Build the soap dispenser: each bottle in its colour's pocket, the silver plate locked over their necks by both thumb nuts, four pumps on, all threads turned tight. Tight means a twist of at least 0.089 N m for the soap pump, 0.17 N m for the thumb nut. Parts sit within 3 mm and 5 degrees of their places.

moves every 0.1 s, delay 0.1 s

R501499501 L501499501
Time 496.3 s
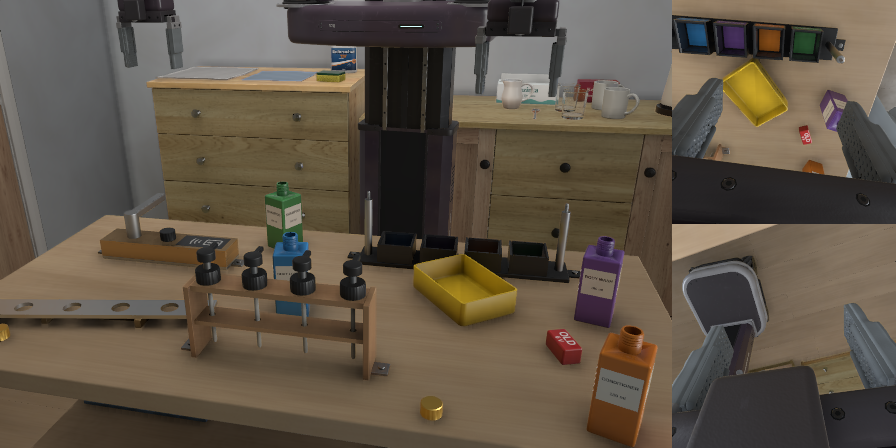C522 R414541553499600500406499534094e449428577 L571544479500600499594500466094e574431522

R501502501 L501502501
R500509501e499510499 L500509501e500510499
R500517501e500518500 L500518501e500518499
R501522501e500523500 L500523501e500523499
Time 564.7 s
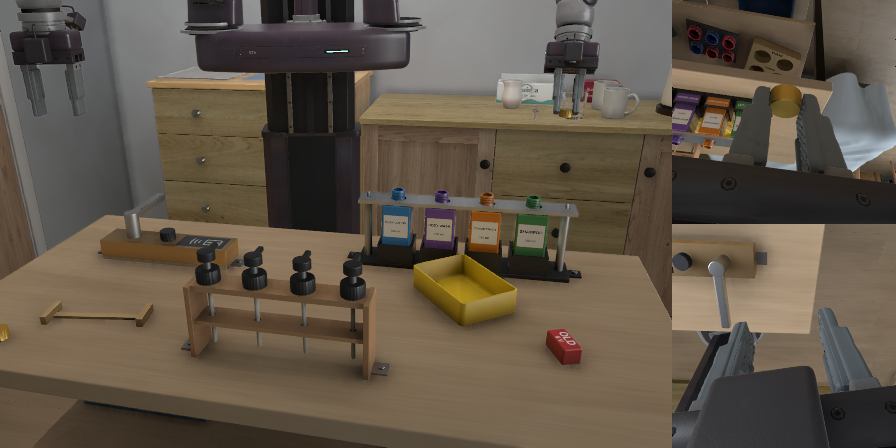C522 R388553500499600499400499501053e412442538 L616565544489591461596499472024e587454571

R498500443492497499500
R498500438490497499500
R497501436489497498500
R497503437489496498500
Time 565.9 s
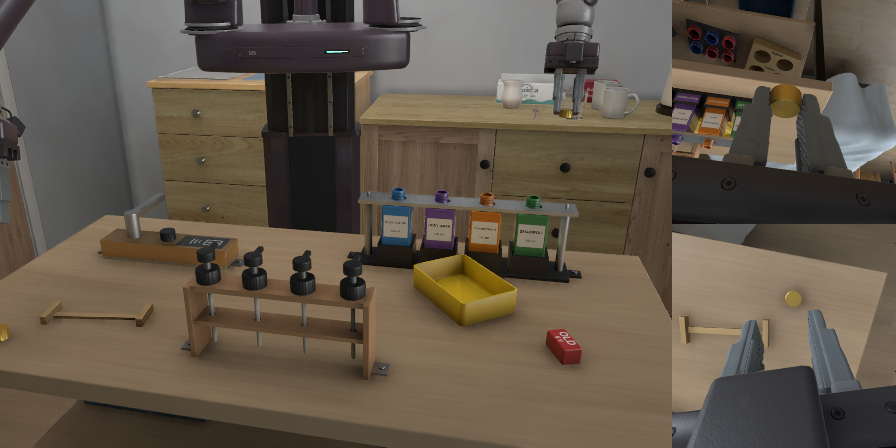C522 R386578433508591460401502486039e407485509 L616565544489591461596499472024e587454571

R499556489489498500500
R499551494491499500500
R499538498
R499524500
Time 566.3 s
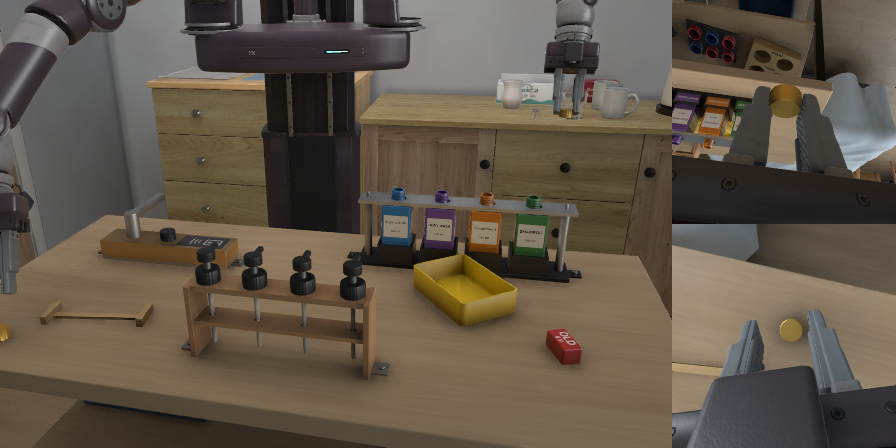C522 R386601428510586449401501483039e406510509 L616565544489591461596499472024e587453571

R499511500498500501500
hold
hold
hold
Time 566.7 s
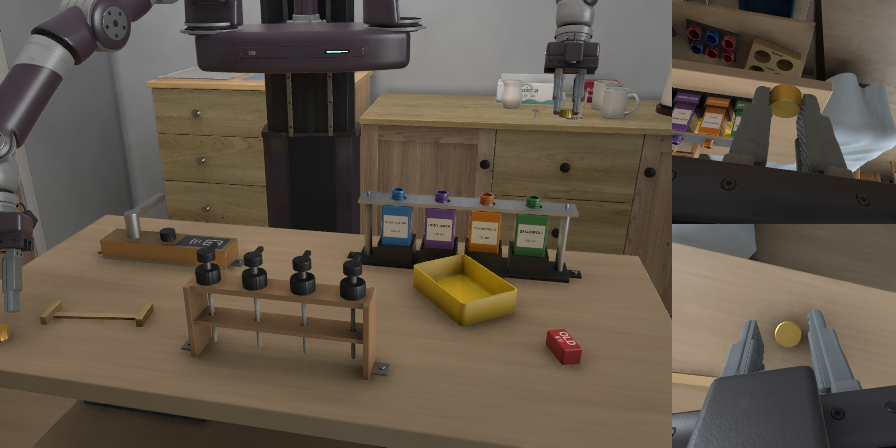C522 R386605428509585447401500483039e406518510 L616565544489591461596499472024e587454571

hold
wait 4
R499503501
R499508501
R500514500
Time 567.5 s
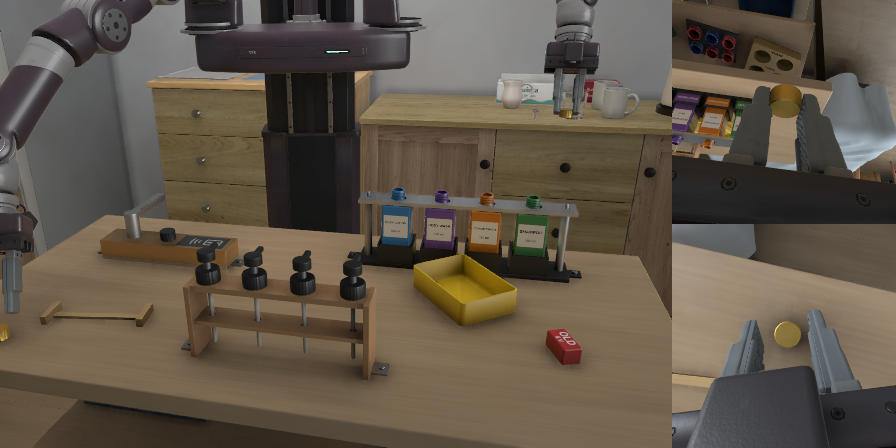C522 R386606428509585448401500483039e406518510 L616565544489591461596499472024e587454571

R500516500
R500513501
R499508501
R499503501
